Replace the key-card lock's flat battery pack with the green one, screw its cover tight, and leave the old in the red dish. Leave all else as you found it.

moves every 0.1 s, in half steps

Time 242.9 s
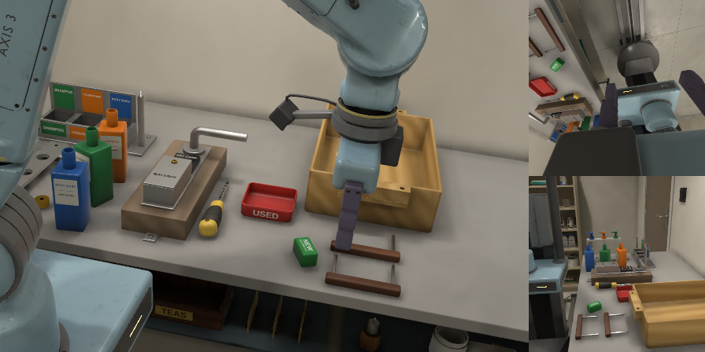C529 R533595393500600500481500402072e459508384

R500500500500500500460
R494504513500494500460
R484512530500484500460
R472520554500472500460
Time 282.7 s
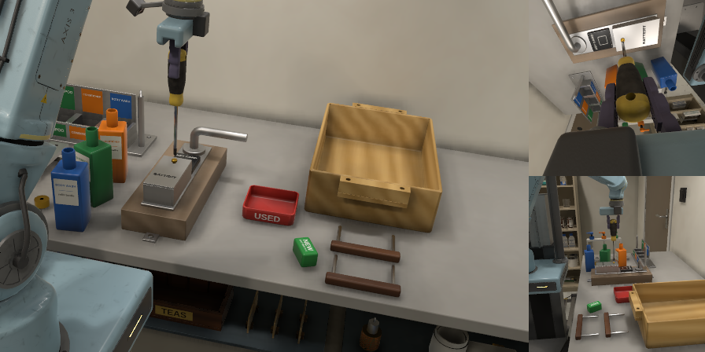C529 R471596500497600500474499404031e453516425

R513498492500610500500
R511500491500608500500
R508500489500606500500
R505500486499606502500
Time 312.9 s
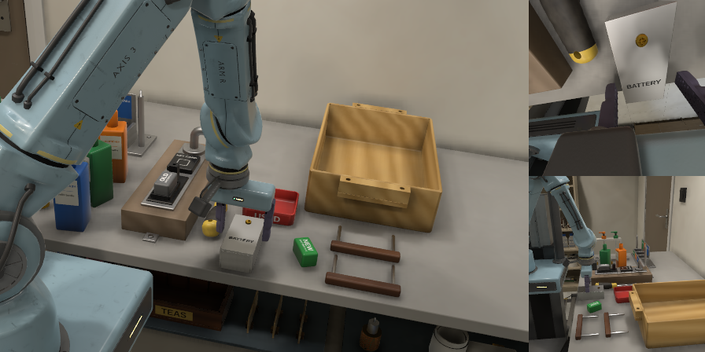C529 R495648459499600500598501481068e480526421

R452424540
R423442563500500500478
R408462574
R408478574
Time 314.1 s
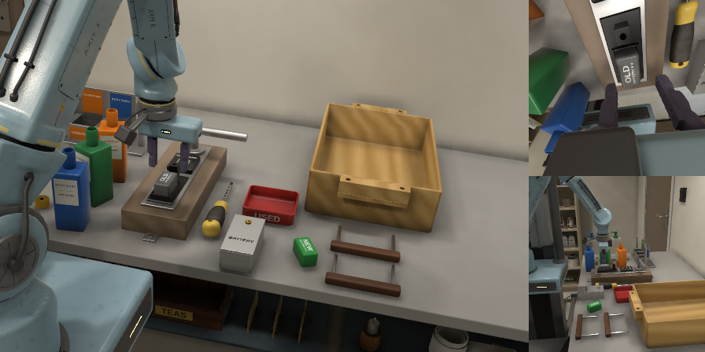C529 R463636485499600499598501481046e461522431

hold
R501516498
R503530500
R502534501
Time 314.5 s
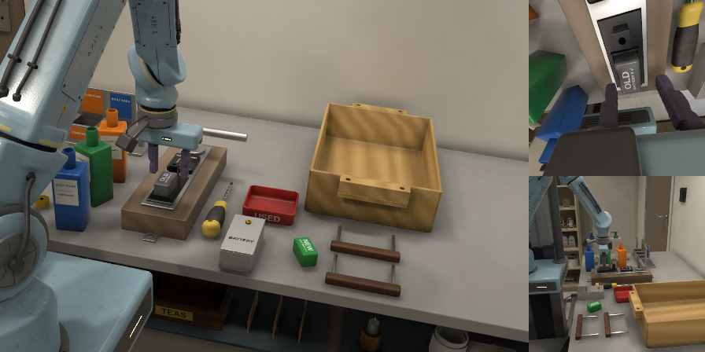C529 R463640485499600499598501481046e462524433

R500528500
R503522500
R504518498
R503510500
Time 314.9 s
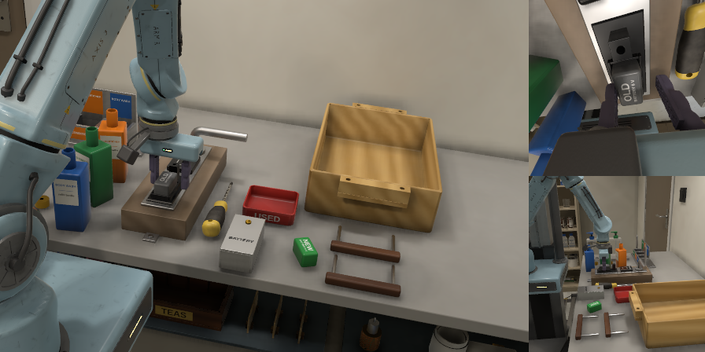C529 R463645484499600499598501481046e463526437

hold
R500500500500500500460
R500500500500500500460
R500500500500500500460
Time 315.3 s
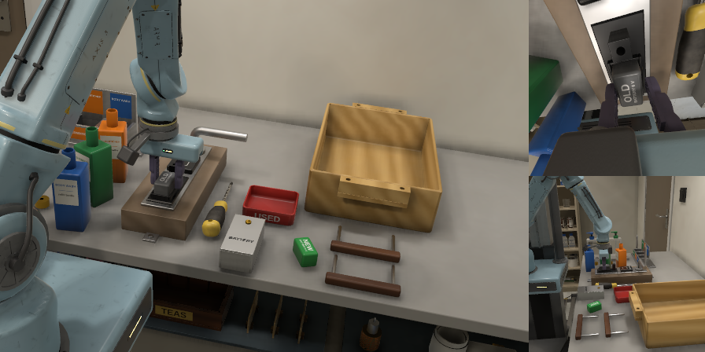C529 R464645484499600499598501481029e463527437

R500500500500500500467
hold
hold
hold
hold
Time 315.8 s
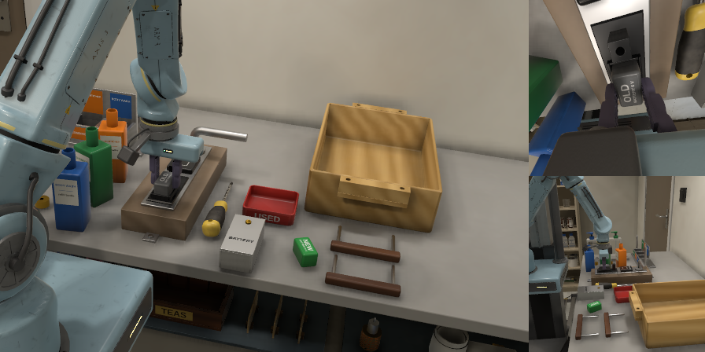C529 R464645484499600499598501481028e463527437

R500482500
R502464501
R510448503
R528450505
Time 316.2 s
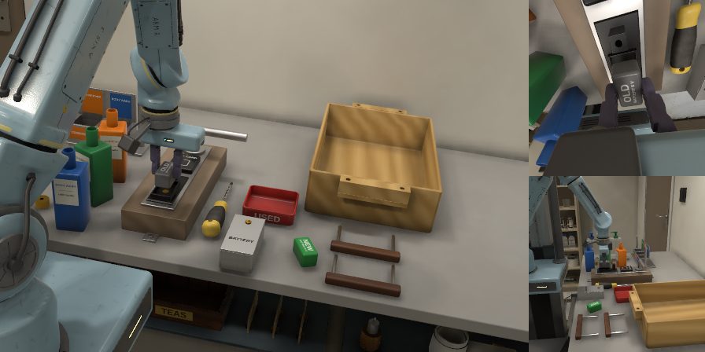C529 R465638485499600500598501481028e463523432

R562472512499498502500
R595496521
R614512527500498500500
R618514527
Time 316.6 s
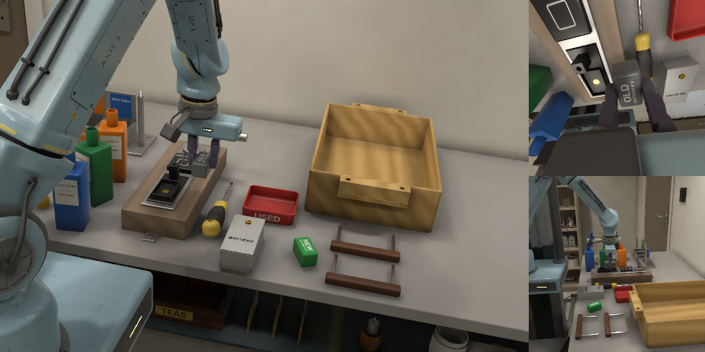C529 R483636489498600499598501482028e472527431

R619514526
R615518525500498500500
R591528520
R566538515
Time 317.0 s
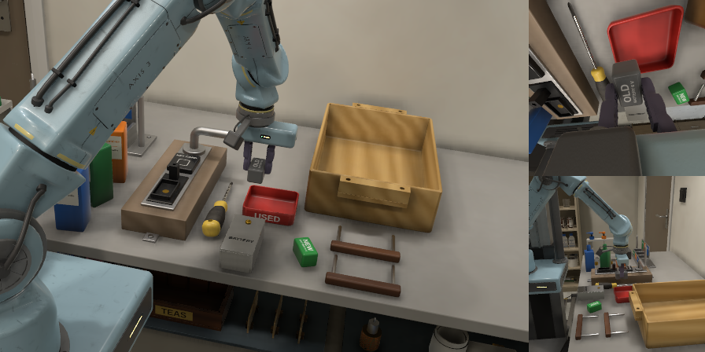C529 R507640494498600499599502483028e485538434

R534540507501500498500
R510536503
R499520502
hold
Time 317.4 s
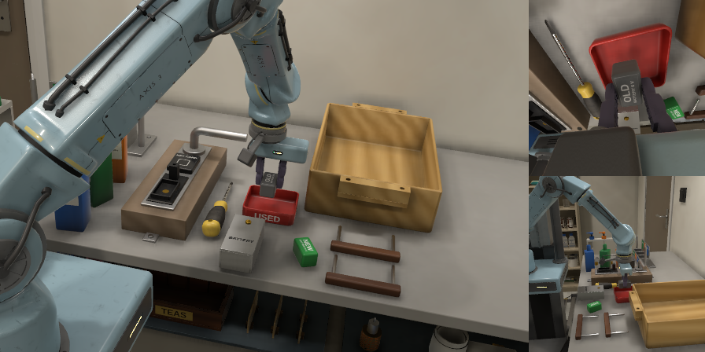C529 R511647495499600499599501483028e489543437

R500500500
hold
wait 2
R500512497500512500500
R498524496500522500500
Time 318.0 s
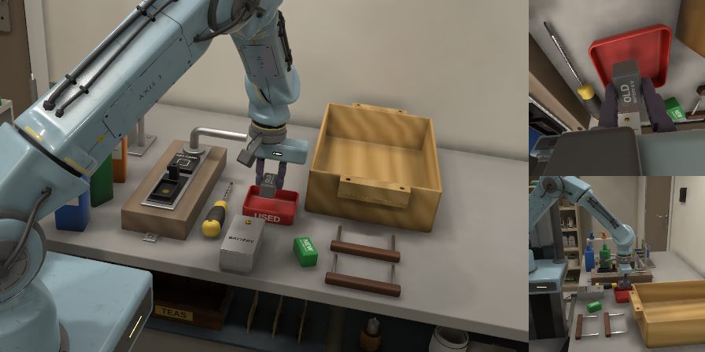C529 R511649495499600499598501480028e489544437

R500536497500520500500
R500540497500512500500
R500534500
R500524500500502500510
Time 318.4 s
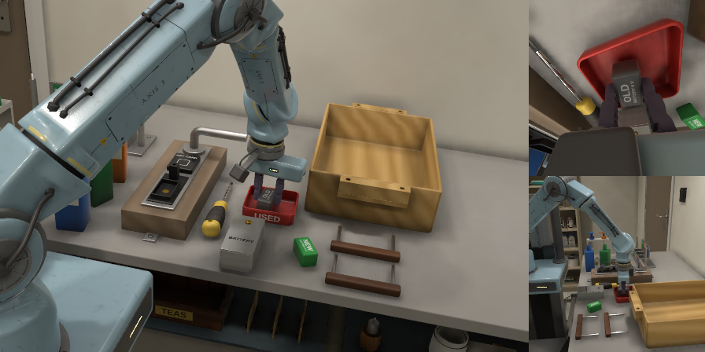C529 R511657494499600499595501470028e490547440

R500512500
hold
hold
hold
hold
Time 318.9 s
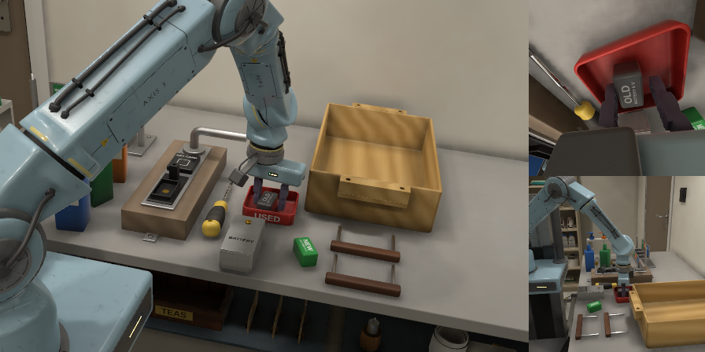C529 R511658494499600499595501470038e490548441

R497496500
R494492501
R496476502
R500458500
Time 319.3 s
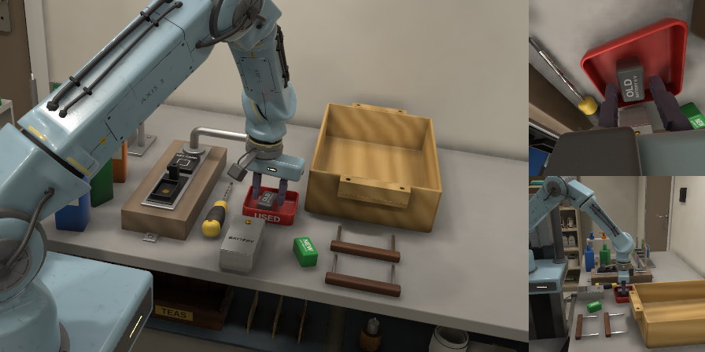C529 R510654495499600499595501470038e489547440

R501440496500498500500
R504432488500494500500
R518452457500482500500
R534480424500468500500
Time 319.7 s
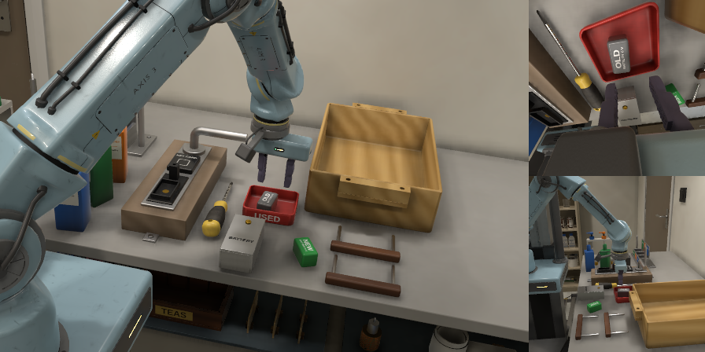C529 R513643488499600499598501479038e488539433

R542498407500460500500
R542504402500458500504
R541508404500458500500
R540508409500460500500
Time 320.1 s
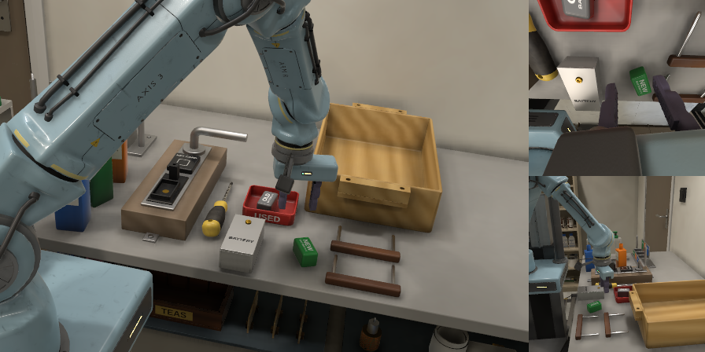C529 R522644467499600499599501511042e494535418

R534510424500468500500
R526516443500476500500
R514524466500484500500
R505524486
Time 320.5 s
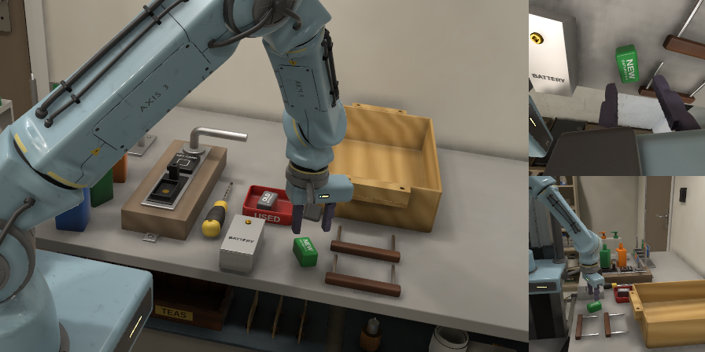C529 R527648456499600500596501527042e499535409

R500514497
R500504500
hold
hold
R499518504
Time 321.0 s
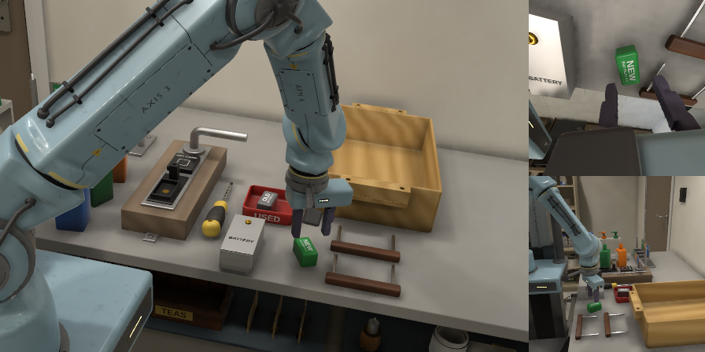C529 R527649456499600500596501526042e499536410

R501534506
R502538504
R502532501
R502526501
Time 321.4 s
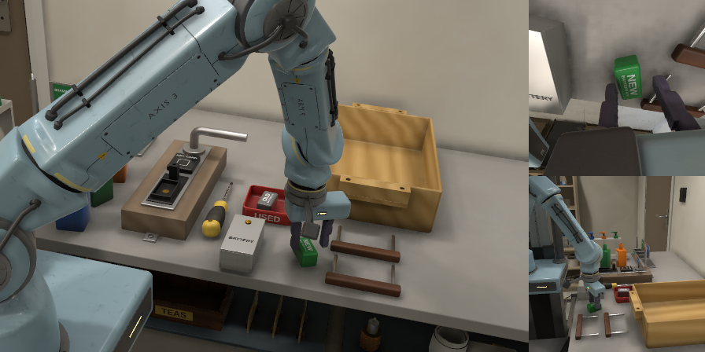C529 R527656457499600499596501526042e502541413

R502520501
hold
hold
hold
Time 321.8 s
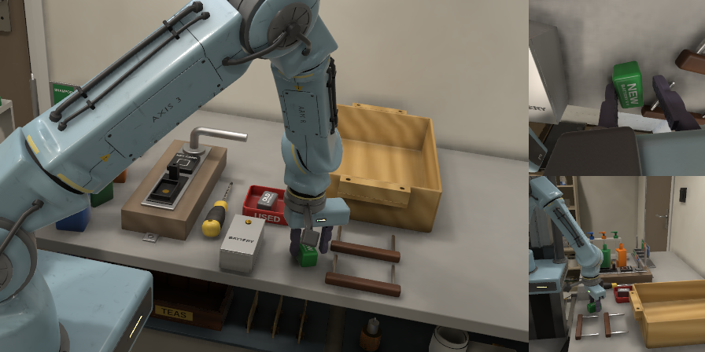C529 R528659457499600500596501526042e503542414

R500500500500500500460
R500500500500500500460
R500500500500500500460
R500500500500500500466
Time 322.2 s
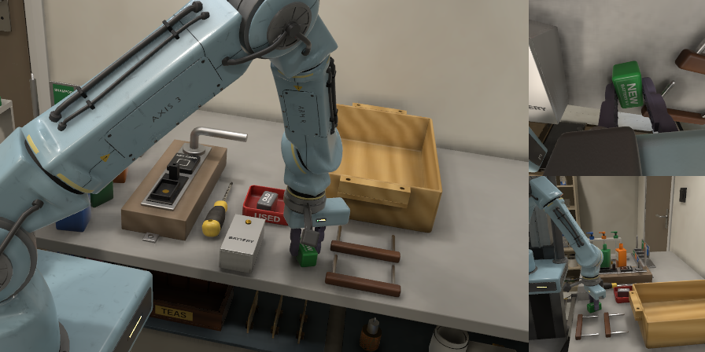C529 R528659457499600500596501526029e503542414

hold
hold
hold
hold
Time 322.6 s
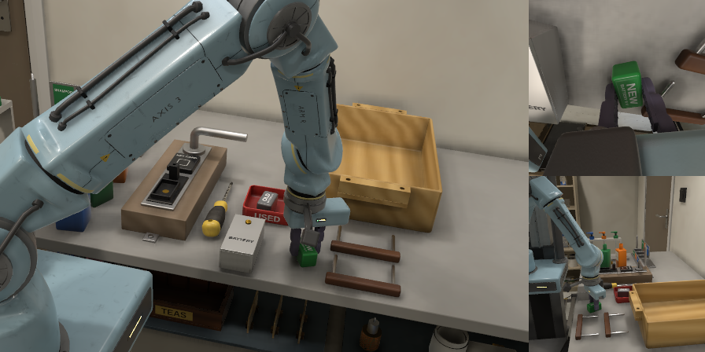C529 R528659457499600500596501526028e503542414

R500482500
R500460500
R495438504500502500500
R483428510500504500500
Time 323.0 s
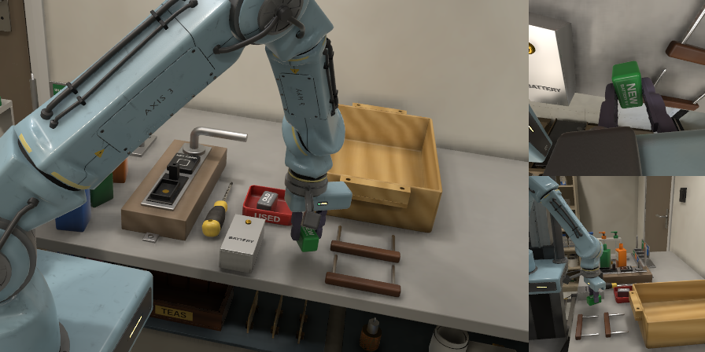C529 R527649458499600500597501525028e500537411

R451438521500510500500
R416456536499516502500
R397470545497520500500
R390476547500522500500
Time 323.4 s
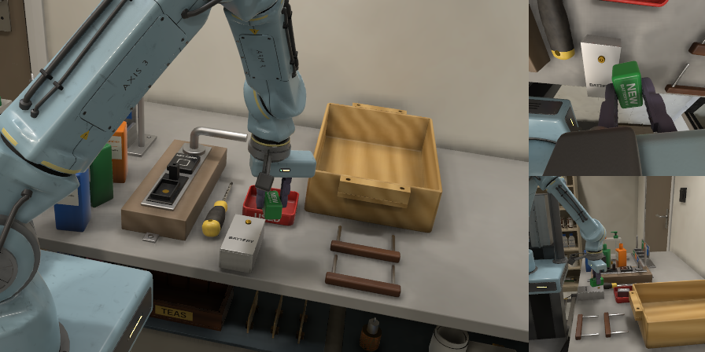C529 R508640466499600499599501513028e488528414

R388478548500524500500
R390480547500524500500
R393482547500522500500
R401486543500520500500
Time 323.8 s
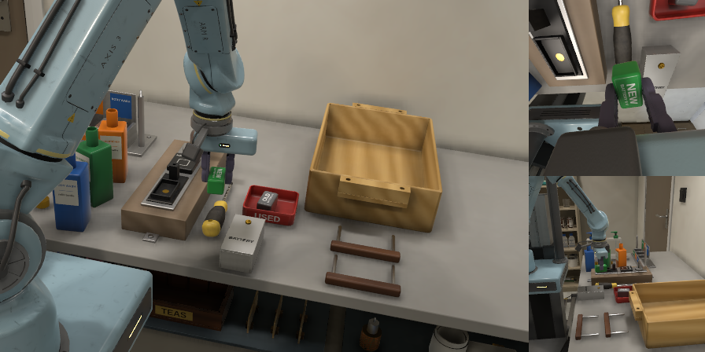C529 R485635476499600499600501495028e474523422

R416494536499516502500
R425502533499514502500
R432508530502514501500
R437510526502514501500
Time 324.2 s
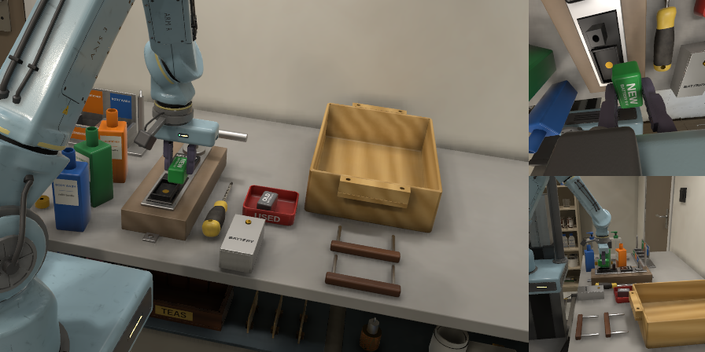C529 R468636483499600499599501484028e465522429

R457516516500508500500
R480522508500504500500
R493516503
hold
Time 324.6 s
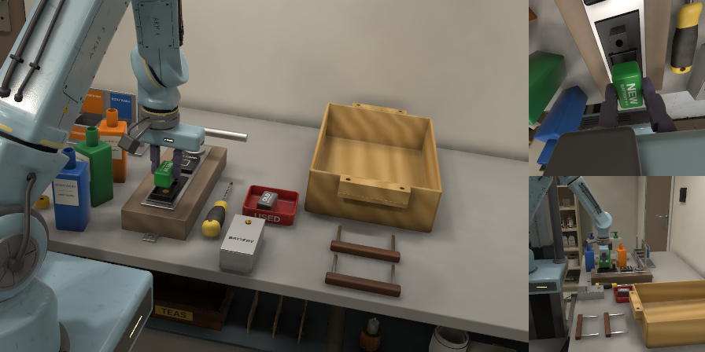C529 R464640484499600499598501481028e463524433

R500500500
hold
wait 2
R500510500
R502522501498500499500
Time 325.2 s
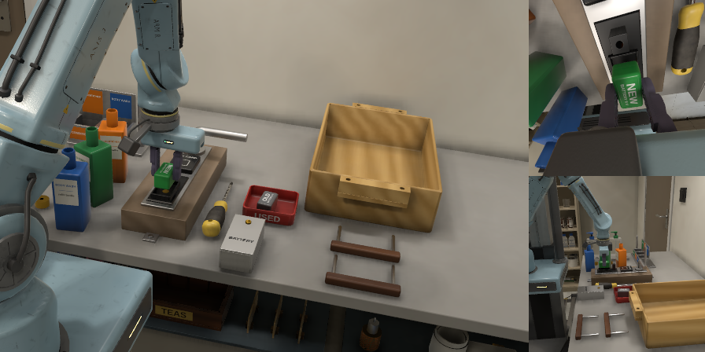C529 R464641484499600499598501481028e463525434

R502524501
R500522500
R500520500
R500520500
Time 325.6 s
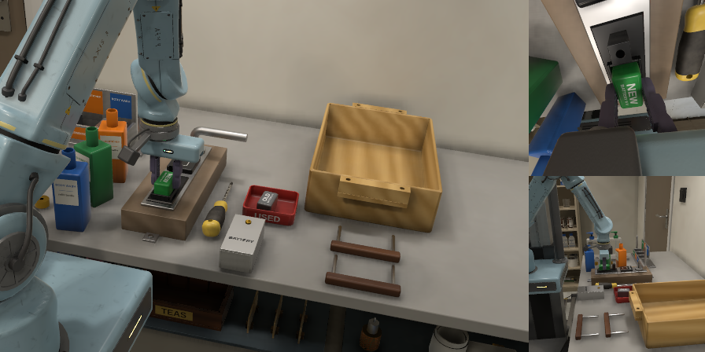C529 R464645485499600499598501481028e464527437

R500516500
hold
hold
R500506500
R500498500
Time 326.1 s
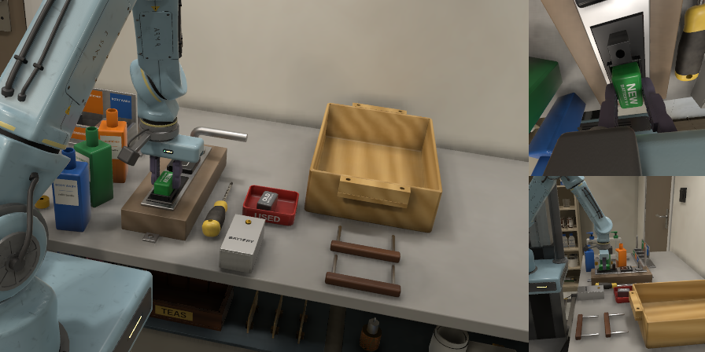C529 R464645485499600499598500481028e463527437

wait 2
R500500500
R499504502
hold
R499504502500500500512
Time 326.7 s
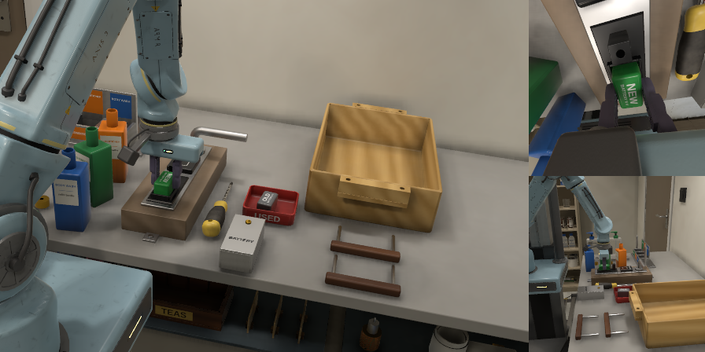C529 R464645485499600499598500481028e463527437

hold
R500504500
hold
hold
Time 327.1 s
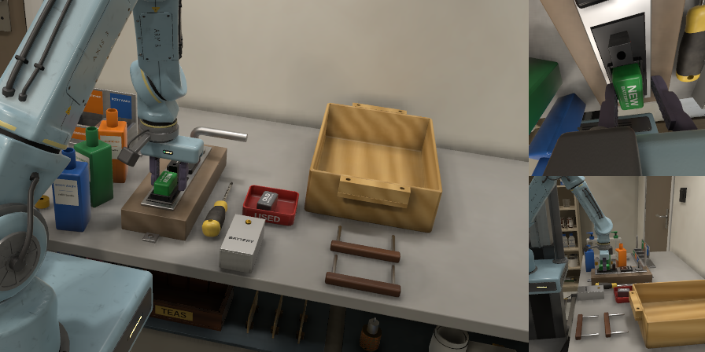C529 R464646485499600499598500481040e463527438

R497498500
R494492501
R497472500
R502452497
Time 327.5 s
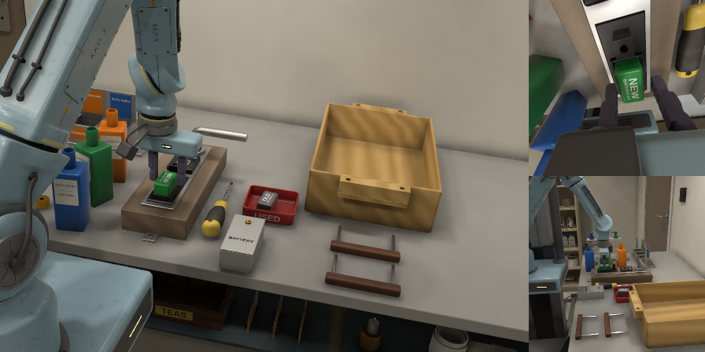C529 R463642485499600499598500481040e463526436

R519444484
R542450469
R571472445
R593496428500500500526
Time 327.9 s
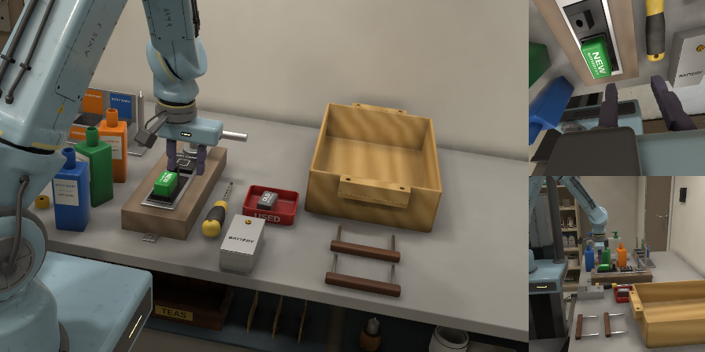C529 R475633476499600499598500481040e464520425

R598520425
R589536430
R569550444
R552556458
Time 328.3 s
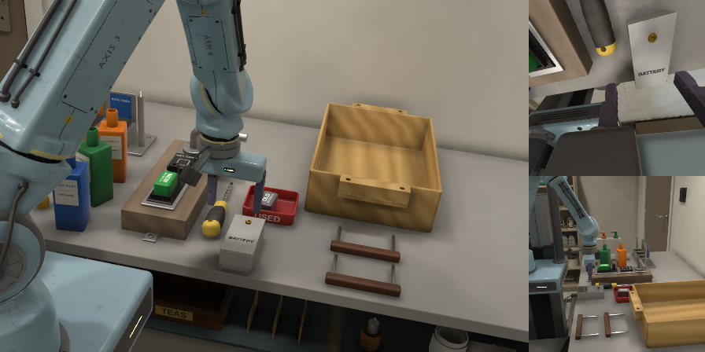C529 R492642462499600499598501481066e475522419

R534546473
R521530481
R509514491
R503504500
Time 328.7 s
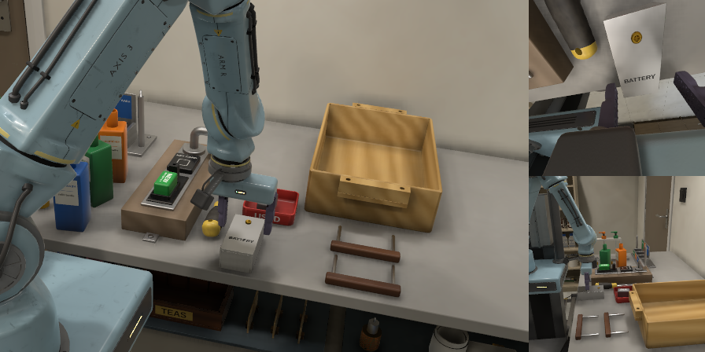C529 R496647458499600499598501481066e481526420

hold
R500500500
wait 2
R498518499502498501500
R498536499
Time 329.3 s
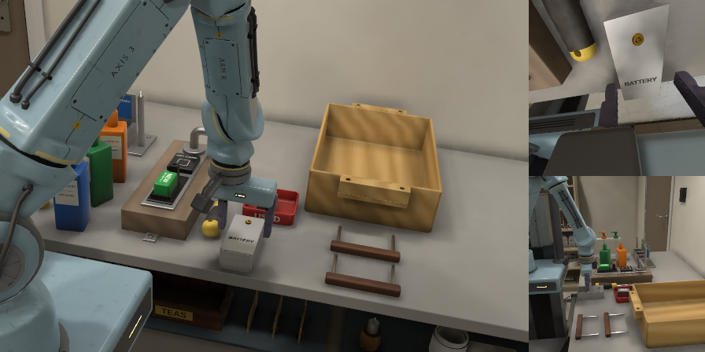C529 R496650458499600500598501481066e481526421

R500542500
R500536500
R501530498
R503522500
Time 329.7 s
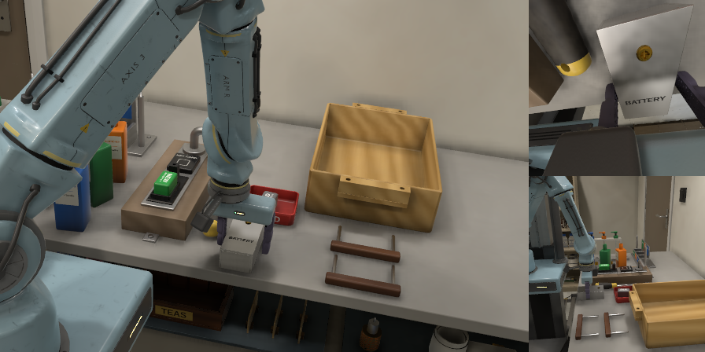C529 R496658458499600499598501481066e485531426

R502510501
hold
R501500498
R501500498500500500460
R500500500500500500460
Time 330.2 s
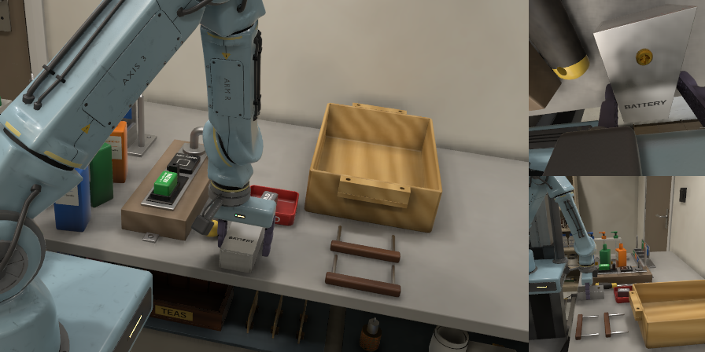C529 R496658458499600500598501482063e485532427

R500500500500500500460
R500500500500500500460
R500500500500500500490
R500500500500500500490
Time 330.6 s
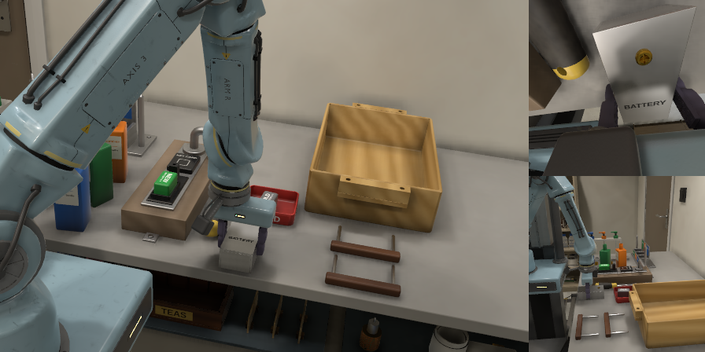C529 R496658458499600500598501482055e485532427

R500500500500500500490
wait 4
R500484500
R500464500
R499446502
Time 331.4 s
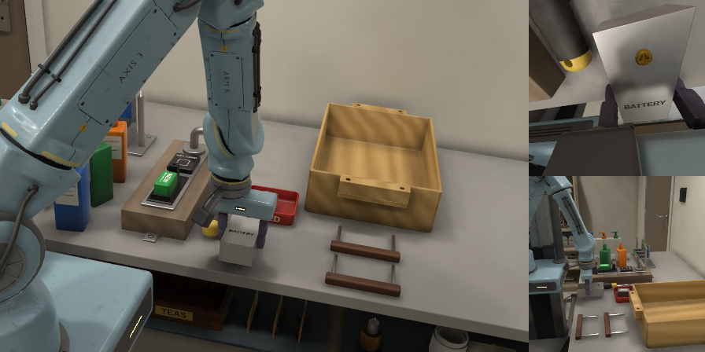C529 R496653458499600500598501481055e484530424

R495434504
R474430519
R453432535
R433444553
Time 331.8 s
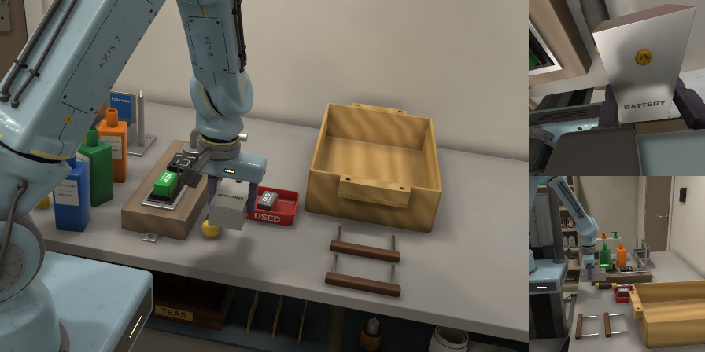C529 R489639464499600500598501481055e475522418

R423458560
R419466563498500499500
R423472556
R431482552
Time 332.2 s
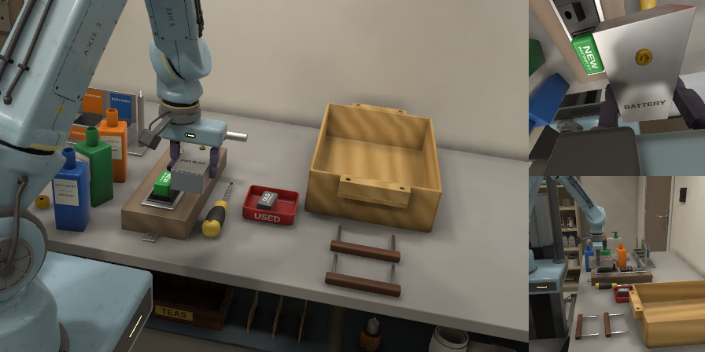C529 R472632477500600499598500481055e465519423

R440492546
R445502542
R453508535
R471516521
